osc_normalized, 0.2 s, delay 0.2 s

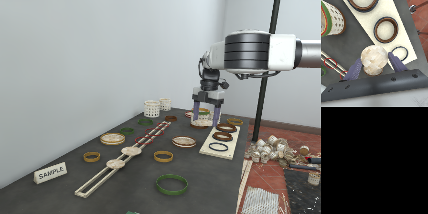R 725 -137 81, 1 2 -100, -97 26 -1, 76. Base. Camera 459 748 357, 45 -86 -25, -88 -47 5

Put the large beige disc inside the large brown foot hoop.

[-0.078, -0.274, -0.025, 0.000, 0.000, 0.000, -0.33, 0.000, 0.000, 0.000]
